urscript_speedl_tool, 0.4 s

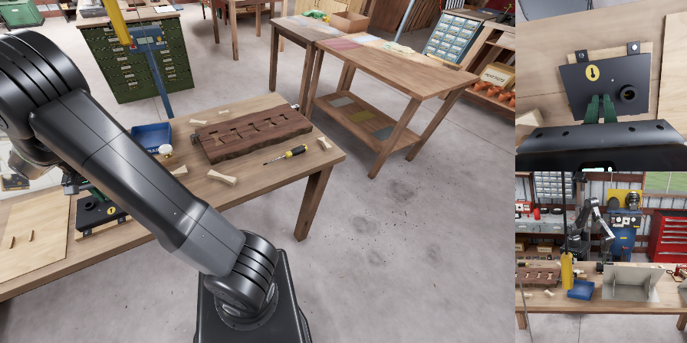R -506 598 424, 1 100 0, -92 1 -40, 8. Base. Camera 663, 0 74 67, 100 0 0

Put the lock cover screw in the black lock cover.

speedl(in_tool([0.002, 0.000, 0.011, 0.00, 0.00, 0.00]), a=5)
rq_move(255)
set_base([0.000, 0.000, 0.000])
